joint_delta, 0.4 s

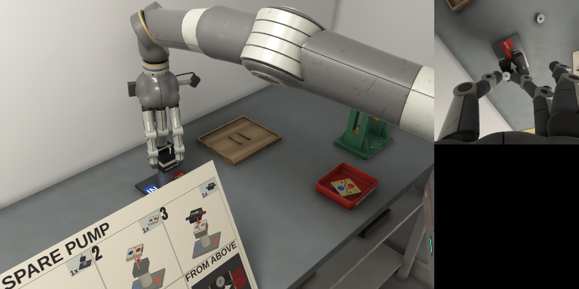R joints -6 72 -56 59 30 86 170, 742 -224 148, 0 0 -100, -54 84 0, 16, tips 0 -21 176, 30 95 176, 0 18 178, -30 96 176. Torso joints 833. Base. Camera 346 670 803, 22 -79 -57, -96 -29 3

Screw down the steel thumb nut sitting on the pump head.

R533458594500419459108506t500497500i500506497m500503500r500505497 B500500500
